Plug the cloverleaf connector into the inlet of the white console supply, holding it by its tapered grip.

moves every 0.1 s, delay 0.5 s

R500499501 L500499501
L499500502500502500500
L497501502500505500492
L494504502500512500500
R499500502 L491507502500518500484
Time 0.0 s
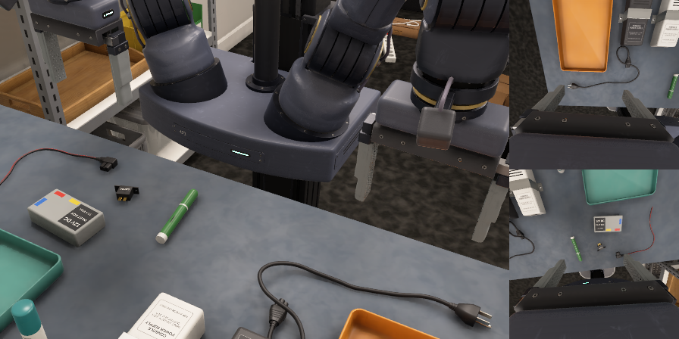C537 R444587406500600500413500550110e436518483 L542591349500600500413500549110e557523426

L488511503500525500500
L485513503500532500491
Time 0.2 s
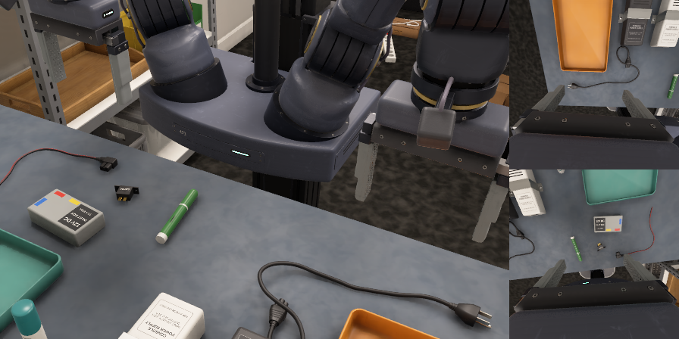C537 R444587406500600500413500550110e436518483 L542591349500600500413500550110e557523426

L484514503499535500500
L482514503499536500491
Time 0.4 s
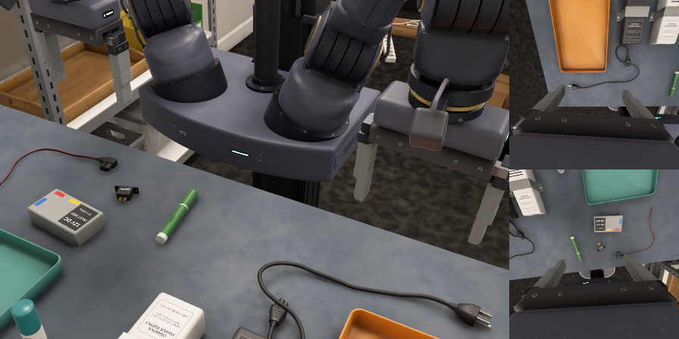C537 R444587406500600500413500550110e436518483 L541591349500600500416500554103e557523426

L483514504500536500500
L483515504500536500490
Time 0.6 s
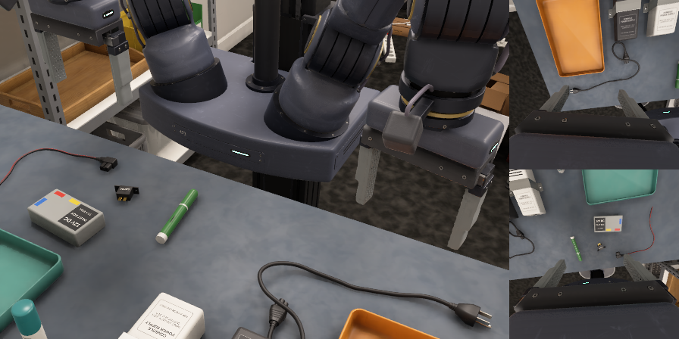C537 R444587406500600500413500550110e436518483 L539594349500600500426500567093e556523425

L483515503500535500500
L483514503500535500491
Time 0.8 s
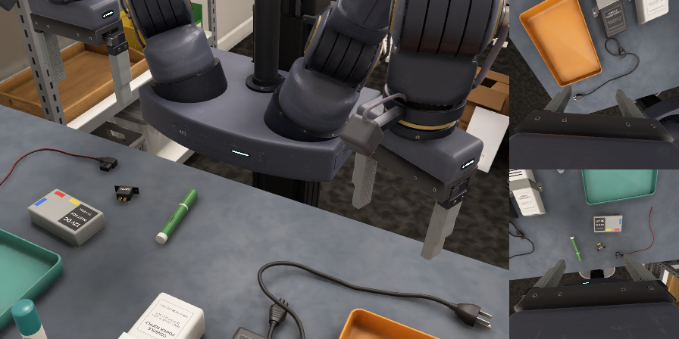C537 R444587406500600500413500550110e436518483 L536597350500600501445500584084e556523424

L483514503500536500500
L483515504500537500491
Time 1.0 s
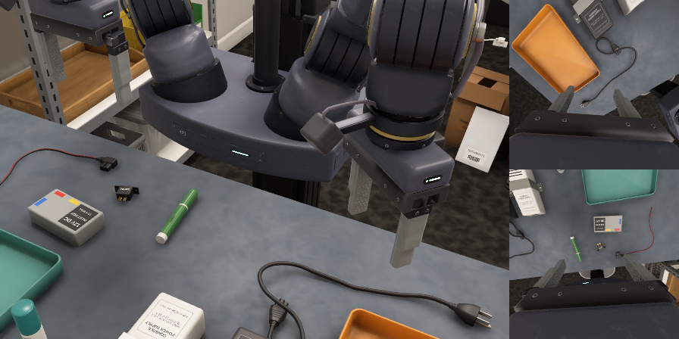C537 R444587406500600500413500550110e436518483 L532600350500600500470500595075e556524423

L483515503499537500500
L483514503499535500491
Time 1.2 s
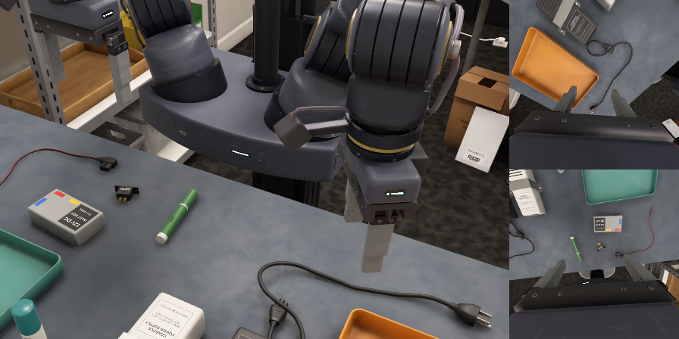C537 R444587406500600500413500550110e436518483 L528604351500600500496500600065e556524422

L483514503500535500500
L483515503500536500492
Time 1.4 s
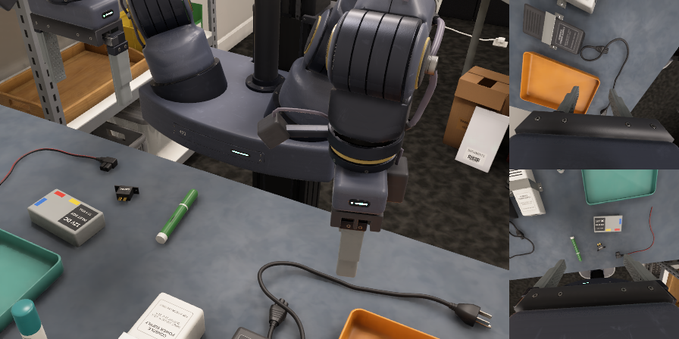C537 R444587406500600500413500550110e436518483 L525607351500600500522500597056e555525420

L483516503500536500500
L484517503500536501495
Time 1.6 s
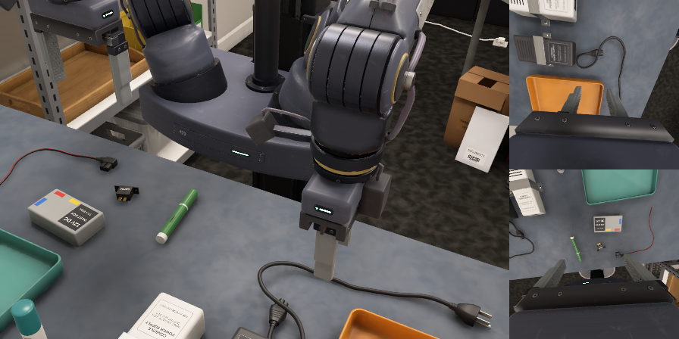C537 R444587406500600500413500550110e436518483 L521611351500600500549500587047e555527418

L486519503500536501500
L487522503500536500500
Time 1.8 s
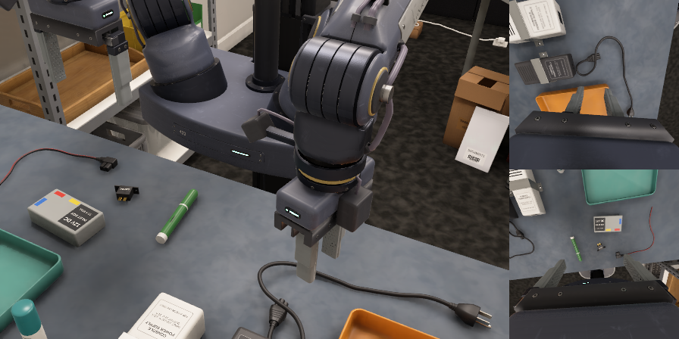C537 R444587406500600500413500550110e436518483 L518614352500600500570500572038e555528416

L489523503500533500500
L492524502500529500500
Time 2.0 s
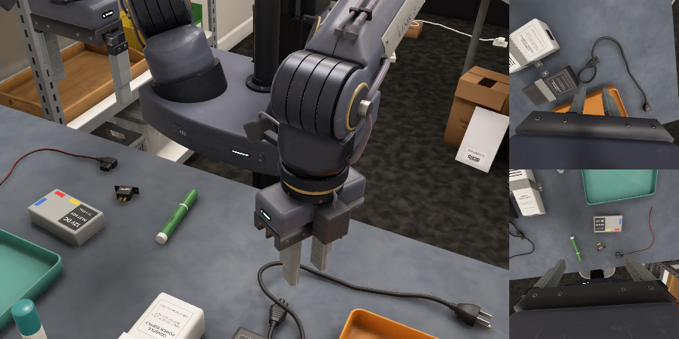C537 R444587406500600500413500550110e436518483 L514617352500600500587500550031e554529414

L495522502499522500500
L497518502499514500500
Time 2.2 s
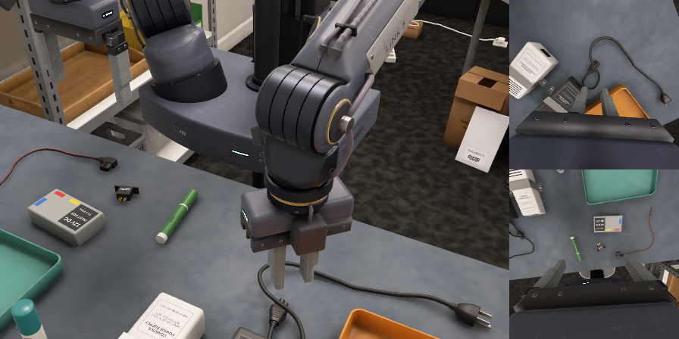C537 R444587406500600500413500550110e436518483 L510622352500600500597500524026e554531411

L499511501500507500500
L500506501500503500500
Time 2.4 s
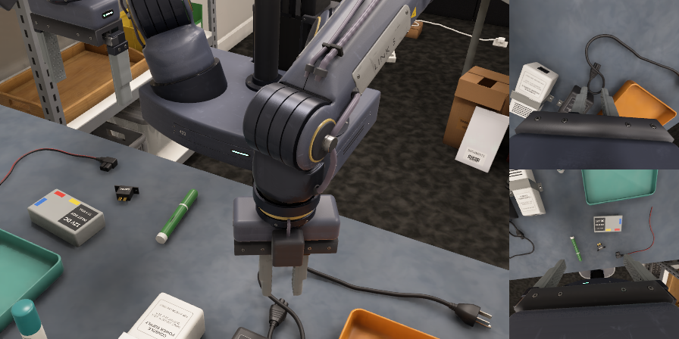C537 R444587406500600500413500550110e436518483 L508627353500600500600500498026e553534408

L500503501
L500502501
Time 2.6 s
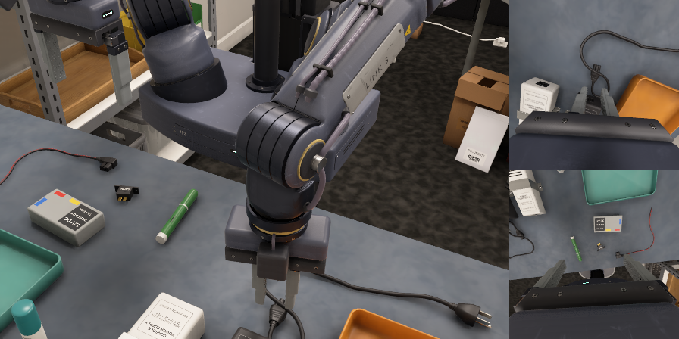C537 R444587406500600500413500550110e436518483 L506632353500600500597500478026e553536405

L499501501
hold
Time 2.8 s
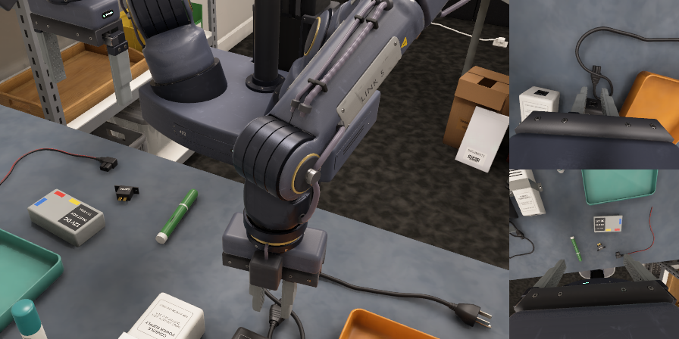C537 R444587406500600500413500550110e436518484 L506636353500600500595500470026e553538403

hold
L500499501
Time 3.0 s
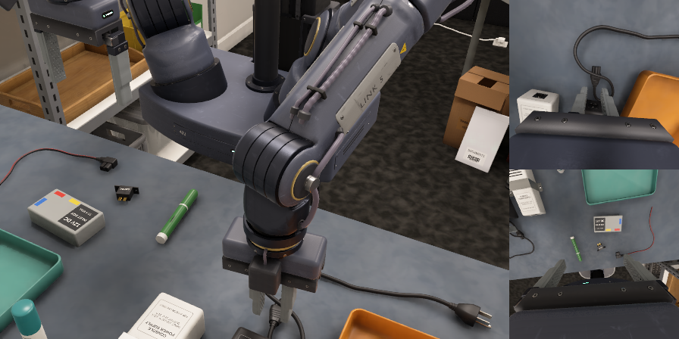C537 R444587406500600500413500550110e436518484 L506637353500600500595500468026e553539402

hold
hold
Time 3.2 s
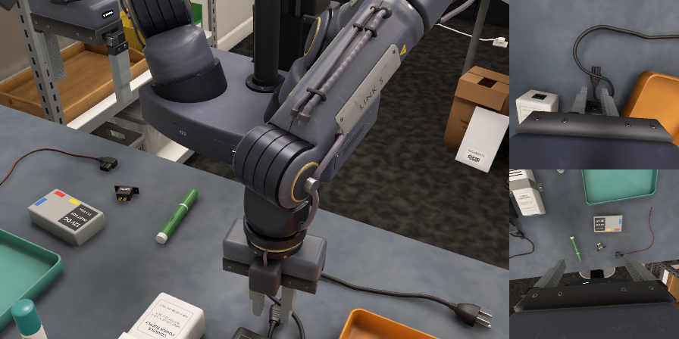C537 R444587406500600500413500550110e436518484 L506638353500600500595500468026e553539402

L500498502
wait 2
L500500501
L500505502
L501510502
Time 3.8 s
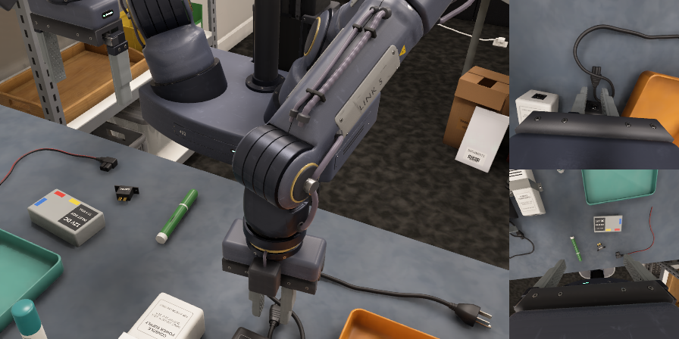C537 R444587406500600500413500550110e436518483 L506638353500600500595500468026e553539402

L501512502
L501513503
L501511503
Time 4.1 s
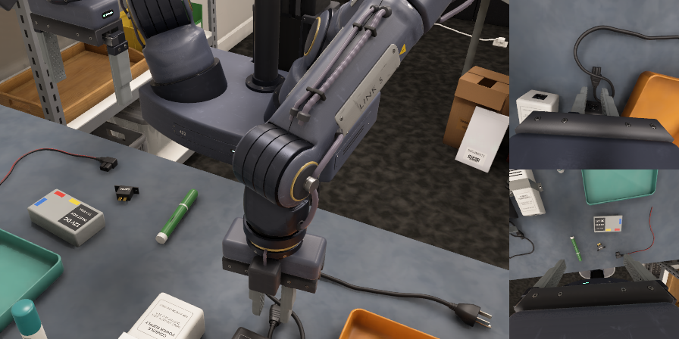C537 R444587406500600500413500550110e436518483 L506637353500600500595500468026e553539402

L500509503
L500505502
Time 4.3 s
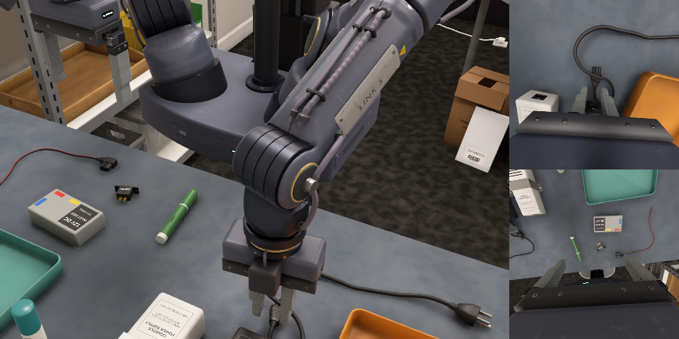C537 R444587406500600500413500550110e436518483 L506638353500600500595500468026e553540402

hold
hold
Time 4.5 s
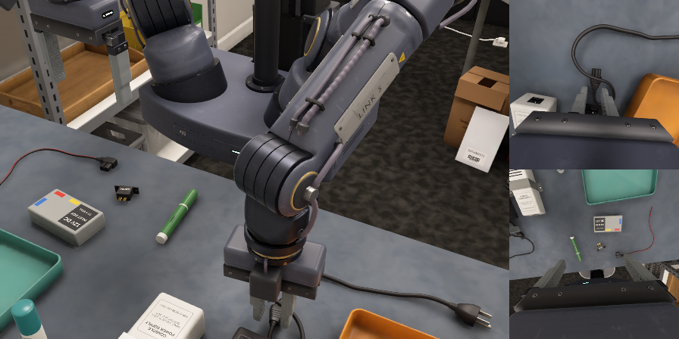C537 R444587406500600500413500550110e436518483 L506641354500600500595500468026e553541401

L499499501500500501475
hold
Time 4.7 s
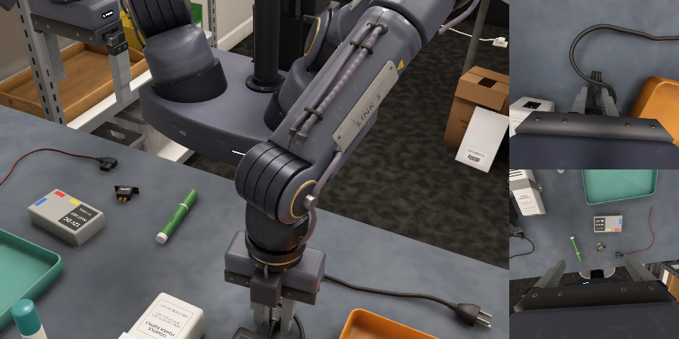C537 R444587406500600500413500550110e436518483 L506644354500600500595500468026e552542400

hold
L500499501
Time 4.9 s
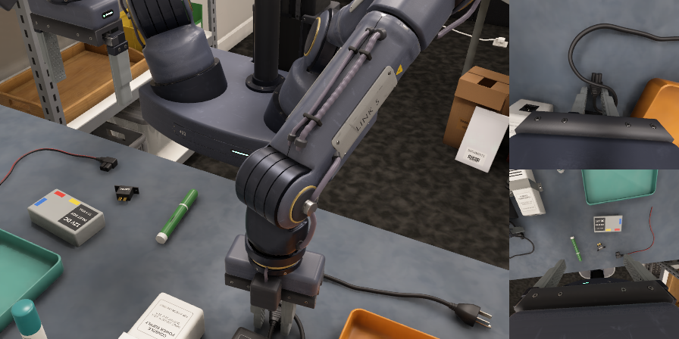C537 R444587406500600500413500550110e436518484 L506645354500600500595500468026e552542400

hold
hold
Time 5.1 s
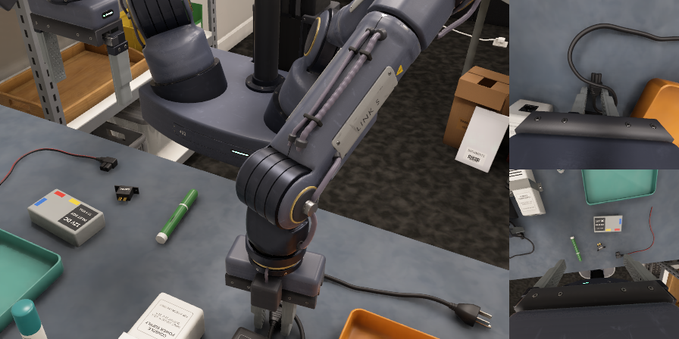C537 R444587406500600500413500550110e436518484 L506645354500600500595500468026e552542400

hold
hold
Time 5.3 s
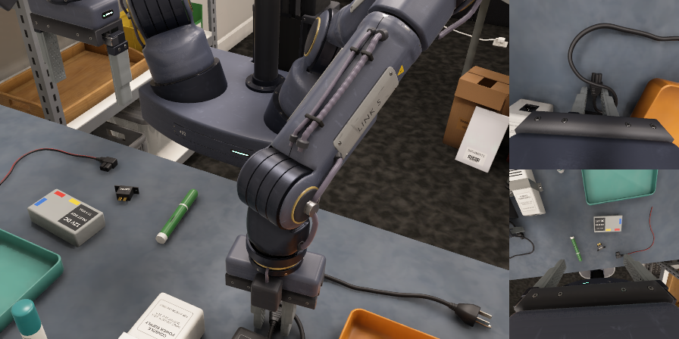C537 R444587406500600500413500550110e436518484 L506646354500600500595500468026e553542400

L498493502500496500500
L497486503500492500500
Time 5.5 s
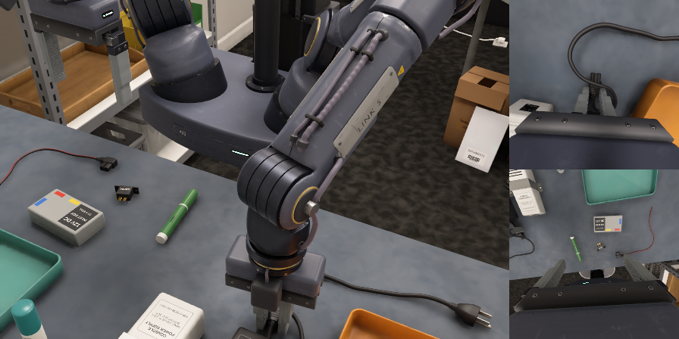C537 R444587406500600500413500550110e436518484 L506646354499600500595501468018e553542400

L494483504500485500500
L492484505500479499500
L490489506500474499500
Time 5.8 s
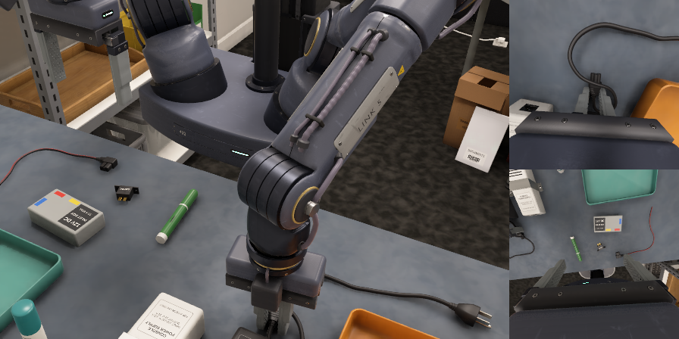C537 R444587406500600500413500550110e436518484 L506646354499600500595501468018e553542400

L490495507500472500500
L490498507500471500500
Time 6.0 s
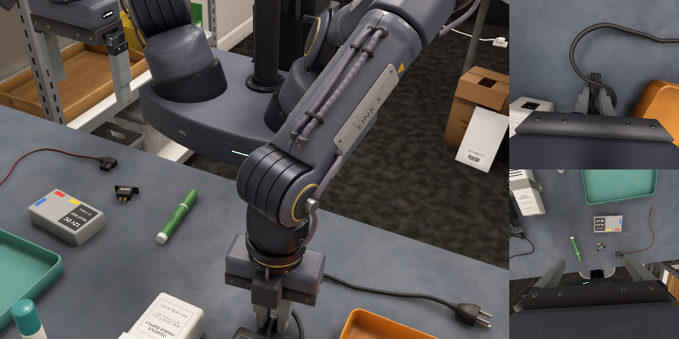C537 R444587406500600500413500550110e436518483 L506644355499600500596501472018e552542400

L490499507500471500500
L490500507501471500500
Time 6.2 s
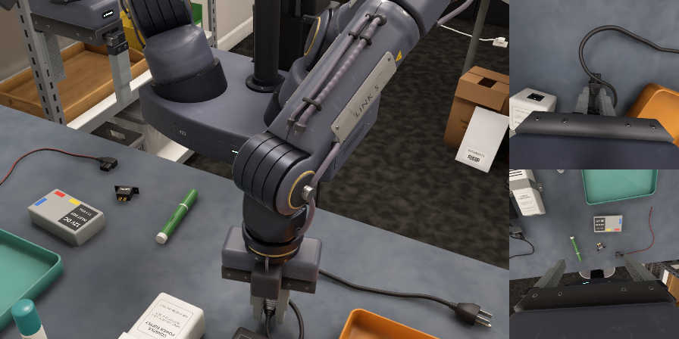C537 R444587406500600500413500550110e436518484 L505640355499600500599501485018e552540402

L490499507501471500500
L490499507500471500500
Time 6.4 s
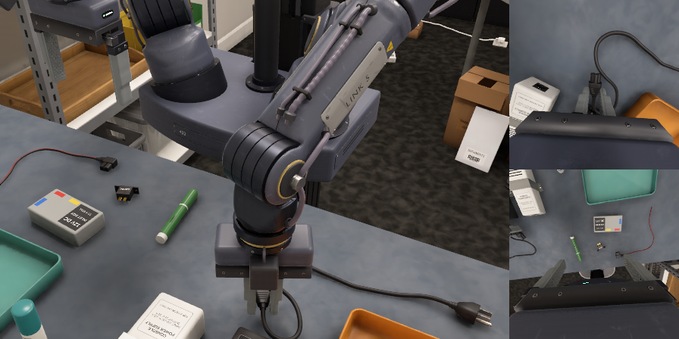C537 R444587406500600500413500550110e436518483 L502639356500600500600500505018e550538403

L489499507500471500500
L490499507500471500500
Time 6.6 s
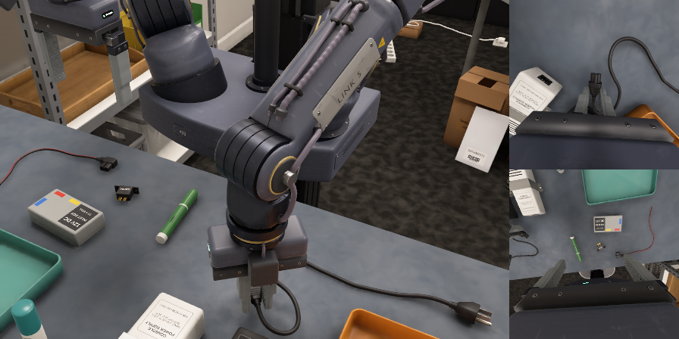C537 R444587406500600500413500550110e436518483 L500638358500600500596500526018e548537404

L490499506500471500500
L490499506500470500500
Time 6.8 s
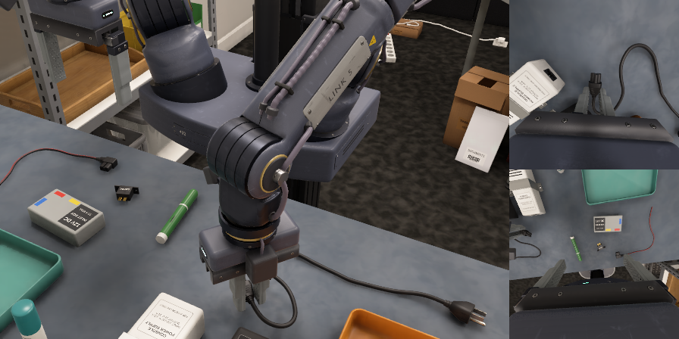C537 R444587406500600500413500550110e436518483 L498639359500600501589500546018e545536404

L490499506501471500500
L490499507501471501500
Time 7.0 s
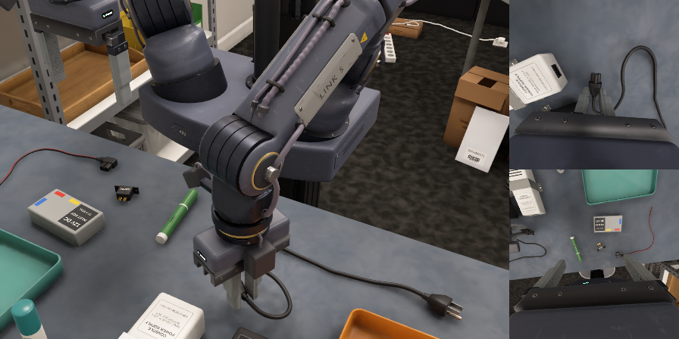C537 R444587406500600500413500550110e436518483 L496639360500600501576500565018e543535404

L490499507500472501500
L490499507500471500500
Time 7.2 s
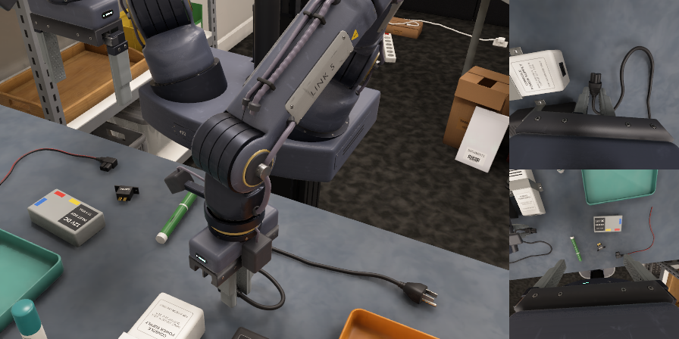C537 R444587406500600500413500550110e436518483 L494639361500600501560500580018e541535405

L491500506500470500500
L493501505500470500500
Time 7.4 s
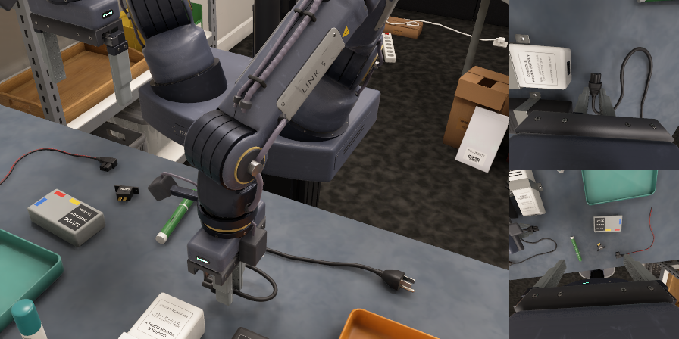C537 R444587406500600500413500550110e436518483 L491639362499600501541499591018e538534406

L495501505500471500500
L495501504500472500500
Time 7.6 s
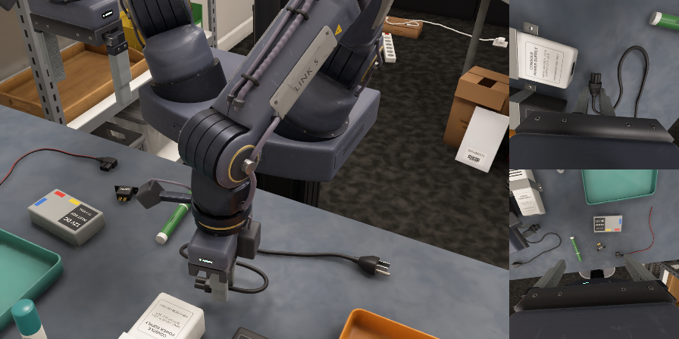C537 R444587406500600500413500550110e436518483 L489639364498600501521499598018e536533407

L496502504500472500500
L497502504500472500500
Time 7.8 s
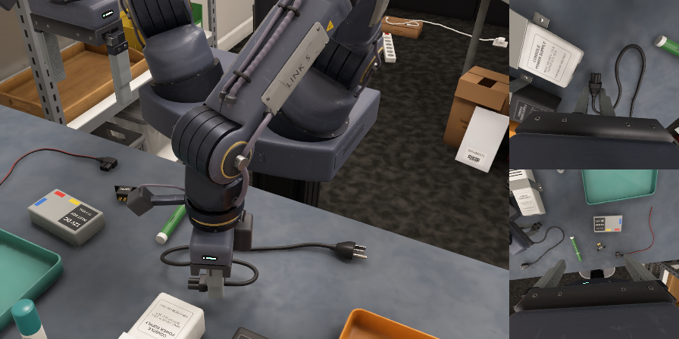C537 R444587406500600500413500550110e436518483 L487639365498600501498499600018e534532408

L497502504499472500500
L497502503499473500500
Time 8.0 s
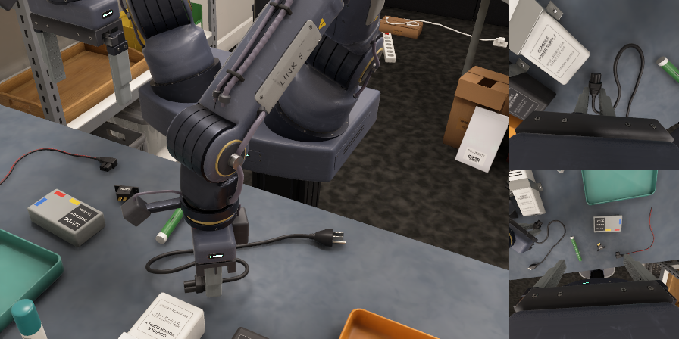C537 R444587406500600500413500550110e436518483 L486639366498600500476499597018e531532409

L497502503500474500500
L497502503500478500500
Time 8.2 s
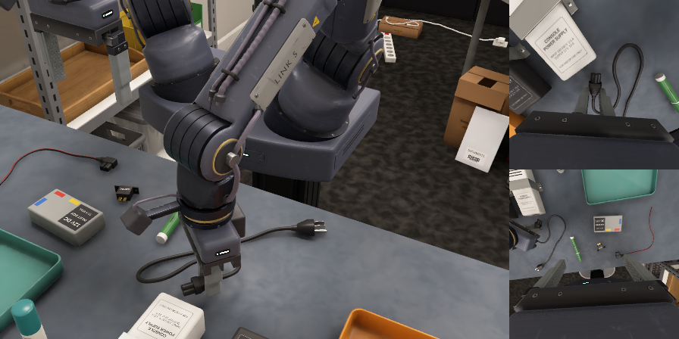C537 R444587406500600500413500550110e436518483 L485640366498600500456499590018e529531410

L498501502500483500500
L498500500500490500500
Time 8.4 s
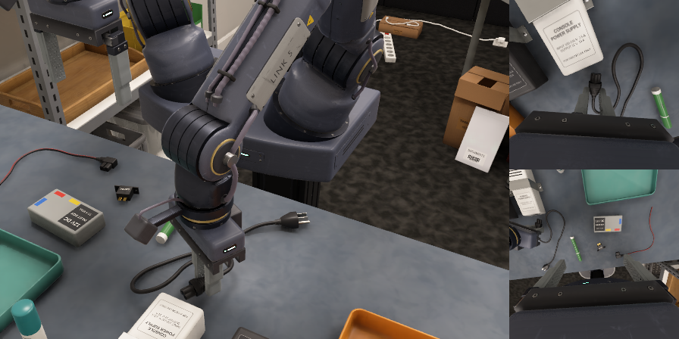C537 R444587406500600500413500550110e436518483 L484640367498600500438499579018e527531410

L499499498500496500500
L499499498
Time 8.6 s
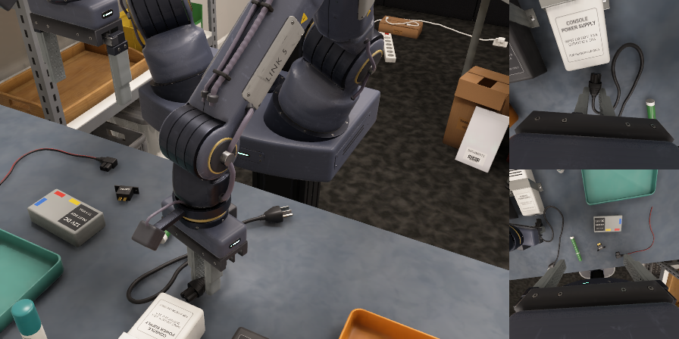C537 R444587406500600500413500550110e436518483 L483641368498600499424499565018e525530412

L499499499
hold
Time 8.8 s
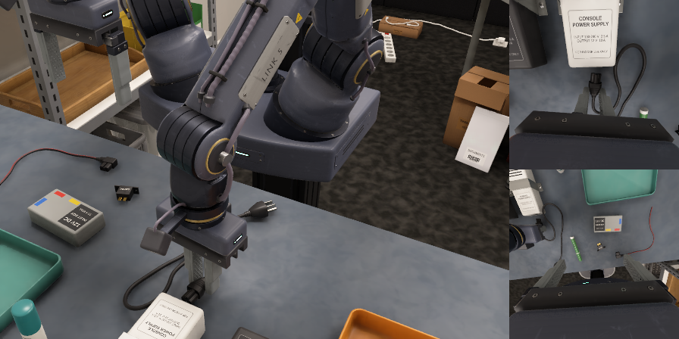C537 R444587406500600500413500550110e436518483 L483641368498600499415499552018e523530412

L500499500
hold
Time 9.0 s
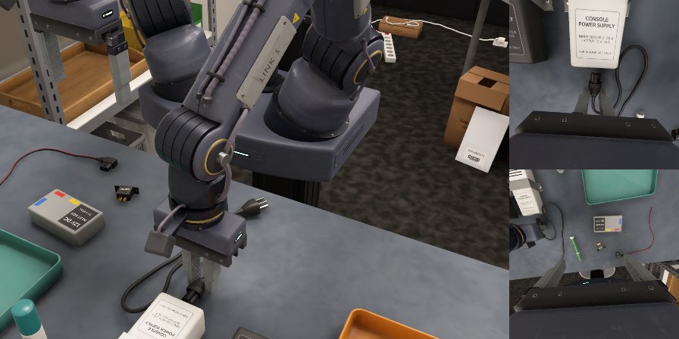C537 R444587406500600500413500550110e436518483 L482642368499600499412499547018e522530413

hold
hold
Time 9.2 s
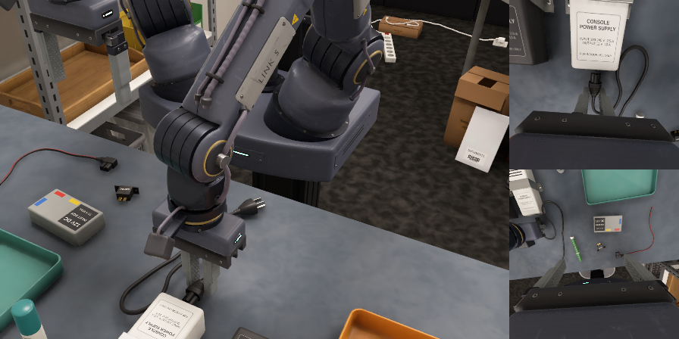C537 R444587406500600500413500550110e436518484 L482642367499600499412499547018e521530412

L500499500500499500500
L500500498500498500500
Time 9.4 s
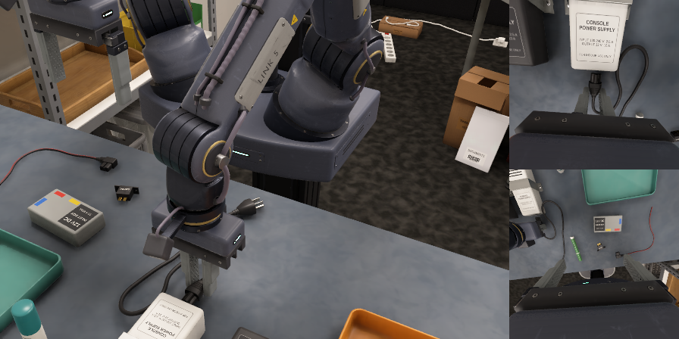C537 R444587406500600500413500550110e436518484 L482642367499600499412499547018e521531412

L500500497
L500499497500499500500
L499499497500499500500
L499499498
